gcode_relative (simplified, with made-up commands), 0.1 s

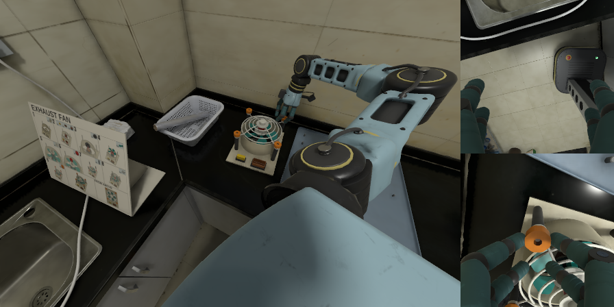R 312 -637 115, 12 10 -99, -61 79 0, 23, tips 19 -19 131, 19 20 131, -19 17 130, -19 -17 131. L 230 391 296, 0 0 -100, 0 -100 0, 112, tips 19 66 131, 19 -66 131, -19 -66 131, -19 66 131. Base. Head -48 51. Camera 102 -57 564, 42 -46 -78, -74 -67 0

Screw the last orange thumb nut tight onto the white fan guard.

T1 G91 G1 X0.0 Y0.0 Z0.0 A0.0 B0.0 C0.0 S4.8
T1 M100 (thumb) 0.0 7.0 -4.0
T1 M100 (index) 0.0 -10.8 -7.3
T1 M100 (middle) 0.0 -10.1 -7.1
T1 M100 (ring) 0.0 10.0 -7.1
